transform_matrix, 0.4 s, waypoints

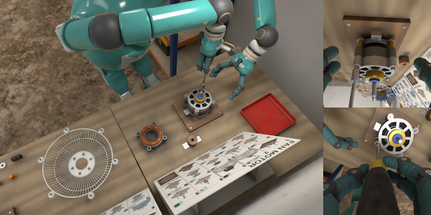R 477 55 250, 0 0 -100, 26 -96 0, 15, tips 0 -17 145, 12 15 146, -12 16 146. L 533 111 125, -12 -56 -82, 97 -23 1, 105, tips 0 61 146, 12 -60 147, -12 -61 147. Base. Camera 777 -405 930, -37 29 -88, 66 75 -3
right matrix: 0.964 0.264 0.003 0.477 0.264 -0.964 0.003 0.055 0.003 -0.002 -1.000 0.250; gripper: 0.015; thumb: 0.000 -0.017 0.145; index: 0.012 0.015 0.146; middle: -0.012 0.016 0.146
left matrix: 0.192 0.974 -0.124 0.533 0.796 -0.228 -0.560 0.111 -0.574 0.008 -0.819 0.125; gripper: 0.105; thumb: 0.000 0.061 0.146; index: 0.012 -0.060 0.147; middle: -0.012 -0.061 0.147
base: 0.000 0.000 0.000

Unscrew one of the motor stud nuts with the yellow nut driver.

right matrix: 0.964 0.265 0.003 0.477 0.265 -0.964 0.003 0.055 0.004 -0.002 -1.000 0.245; gripper: 0.000; thumb: 0.000 0.007 0.134; index: 0.012 -0.004 0.137; middle: -0.012 -0.003 0.137
left matrix: 0.191 0.974 -0.124 0.533 0.796 -0.228 -0.560 0.111 -0.574 0.008 -0.819 0.125; thumb: 0.000 0.062 0.146; index: 0.012 -0.061 0.147
